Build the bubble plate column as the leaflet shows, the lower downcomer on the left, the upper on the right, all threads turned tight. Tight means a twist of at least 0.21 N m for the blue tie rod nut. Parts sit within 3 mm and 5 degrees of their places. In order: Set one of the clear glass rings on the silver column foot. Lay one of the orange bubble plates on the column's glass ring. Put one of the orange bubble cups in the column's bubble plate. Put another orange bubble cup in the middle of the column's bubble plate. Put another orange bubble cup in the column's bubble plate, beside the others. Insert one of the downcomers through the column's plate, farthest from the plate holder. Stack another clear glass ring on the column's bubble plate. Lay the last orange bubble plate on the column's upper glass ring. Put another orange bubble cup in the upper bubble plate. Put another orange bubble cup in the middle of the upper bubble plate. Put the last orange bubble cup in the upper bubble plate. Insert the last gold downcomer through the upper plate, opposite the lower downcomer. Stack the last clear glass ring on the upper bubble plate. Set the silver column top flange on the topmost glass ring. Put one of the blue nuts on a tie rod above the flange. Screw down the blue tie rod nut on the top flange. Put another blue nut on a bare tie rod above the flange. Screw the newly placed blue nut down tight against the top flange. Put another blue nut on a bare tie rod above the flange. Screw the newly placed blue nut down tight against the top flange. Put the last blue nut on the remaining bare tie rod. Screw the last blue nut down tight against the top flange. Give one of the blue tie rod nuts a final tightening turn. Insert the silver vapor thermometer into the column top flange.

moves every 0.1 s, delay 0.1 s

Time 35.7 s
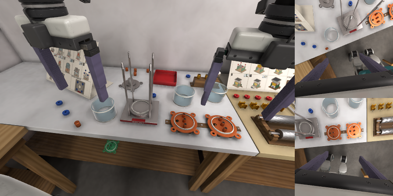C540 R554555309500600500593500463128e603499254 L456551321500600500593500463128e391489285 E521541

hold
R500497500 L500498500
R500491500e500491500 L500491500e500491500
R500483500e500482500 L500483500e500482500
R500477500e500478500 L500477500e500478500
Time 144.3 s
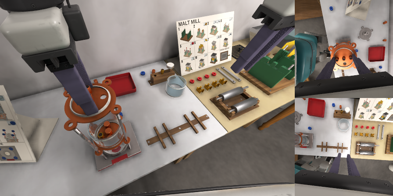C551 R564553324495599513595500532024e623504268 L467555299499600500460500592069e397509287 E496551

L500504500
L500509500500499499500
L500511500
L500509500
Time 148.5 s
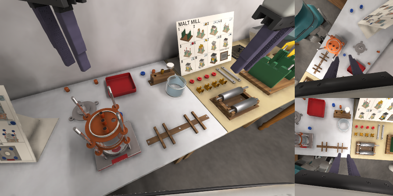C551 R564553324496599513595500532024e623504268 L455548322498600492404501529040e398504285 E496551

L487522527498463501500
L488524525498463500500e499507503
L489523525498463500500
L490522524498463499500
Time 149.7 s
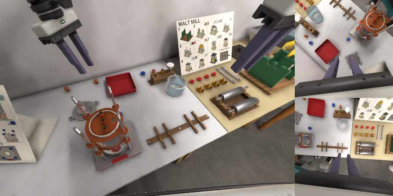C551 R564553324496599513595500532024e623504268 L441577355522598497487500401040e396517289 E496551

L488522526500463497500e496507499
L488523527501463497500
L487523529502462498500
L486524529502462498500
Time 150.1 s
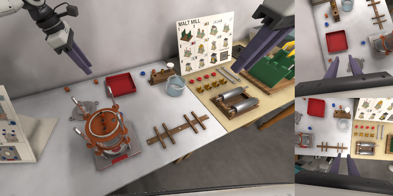C551 R564553324496599513595500532024e623504268 L436588368524597511543500410040e395521289 E496551

L485525530502463497500
L484527532503463498500e507508507
L483529534503462498500e512507509
L483531533503463498500
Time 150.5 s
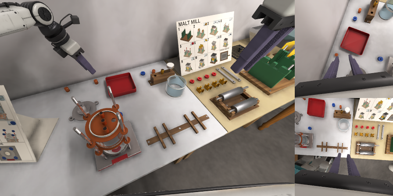C551 R564553324496599513595500532024e623504268 L429600382516595526585500448040e398526292 E496551

L486535526503468499500
L490537518503474500500
L494531509502482500500
L498523503501490500500
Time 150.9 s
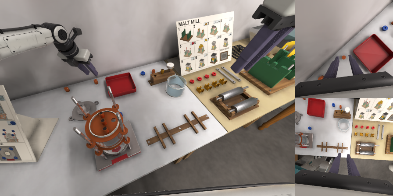C551 R564553324496599513595500532024e623504268 L424615390506594533599499485040e404533296 E496551

L500512501501496501500
hold
hold
L500499500500500500500
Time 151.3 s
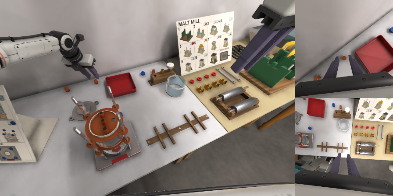C551 R564553324496599513595500532024e623504268 L424618390504594534599500489040e405535297 E496551

L500501500
L500510500
L500519501
L500521501
L500517500
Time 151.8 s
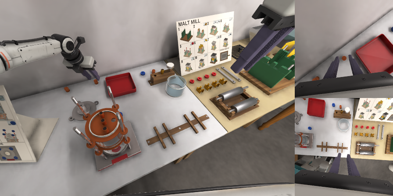C551 R564553324496599513595500532024e623504268 L424623390504594534599500489040e406539297 E496551

L500510500
L500503500
hold
L500500500500500500475
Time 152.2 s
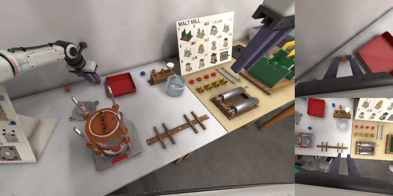C551 R564553324496599513595500532024e623504268 L424627390504594534599500489040e407540297 E496551

hold
hold
hold
hold
hold
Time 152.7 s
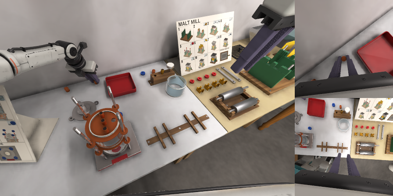C551 R564553324496599513595500532024e623504268 L424627390504594534599500489020e407540297 E496551

hold
L500500500500500500494
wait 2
L500487499e497489500
L501473497500502500500e491479496
L505461490500511500500
L512458480500520500500
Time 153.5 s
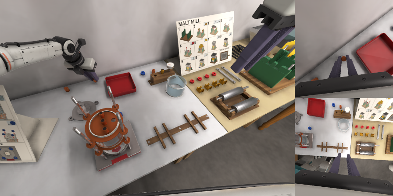C551 R564553324495599513595500532024e623504268 L424619389505594534599500485020e402533295 E496551

L517459470500527499500
L522463462499532500500
L524466458499536500500e477485480
L524469458499539500500e482487482
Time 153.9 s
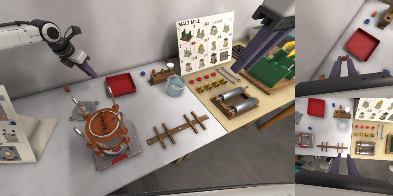C551 R564553324495599513595500532024e623504268 L432602375518594530584501446020e390525286 E496551

L522470458499540499500
L521471459499540499500
L520472460499540500500
L520472461499540500500e500492498
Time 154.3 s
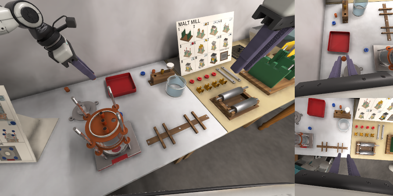C551 R564553324496599513595500532024e623504268 L442589357532594514539501408020e385522281 E496551

L519471460499539500500e502490499
L519470459500539500500e504489501
L519470458500540500500
L519469457499539500500
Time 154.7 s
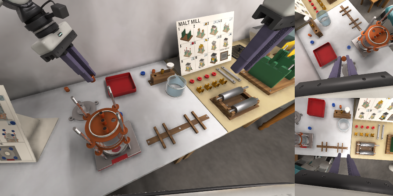C551 R564553324496599513595500532024e623504268 L450576339533594494481501402020e386517281 E496551

L519468456499537500500
L520467455499535500500e510485504
L519469456499529500500e510484503
L518475459499522500500e508487502
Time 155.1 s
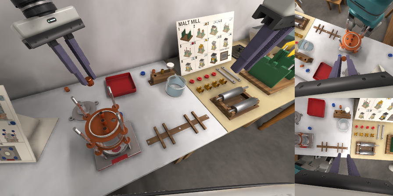C551 R564553324496599513595500532024e623504268 L458562320525594478433501426020e390511282 E496551

L516489467499513500500
L513505475
L508524485
L504537492
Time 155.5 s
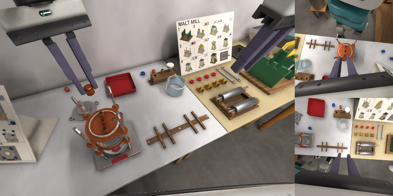C551 R564553324496599513595500532024e623504268 L464560307521594474422500438020e389512282 E496551

L502535496e495513500
L501526499e497508500
L500513500
hold
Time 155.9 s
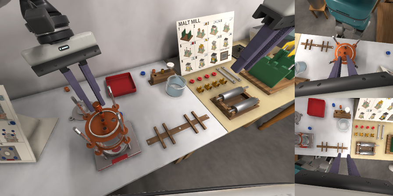C551 R564553324495599513595500532024e623503268 L465573305521594473422500437020e388516282 E496551

L500500500
hold
L500501500
L500506501
L500511501
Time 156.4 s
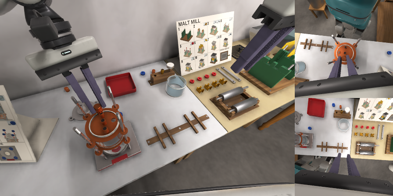C551 R564553324496599513595500532024e623504268 L465574305521594474422500437020e388517282 E496551

L500512501
L500510501
L500505500
hold
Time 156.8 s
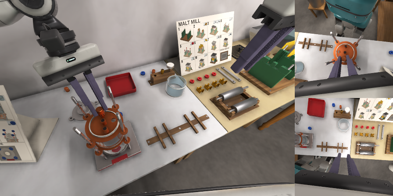C551 R564553324496599513595500532024e623504268 L465579306521594473422500437020e388519283 E496551

hold
L500504500
L500507500
L500507500
